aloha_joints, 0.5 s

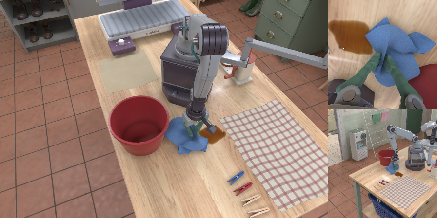R joints -24 58 140 1 -19 -20, 240 108 30, 0 0 -100, 69 -72 0, 6. Camera 750 209 804, -58 -25 -78, -38 92 -2
[-0.424, 1.019, 2.451, 0.009, -0.330, -0.352, 0.06]

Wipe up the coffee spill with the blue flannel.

[-0.435, 1.037, 2.452, 0.008, -0.348, -0.338, 0.00]
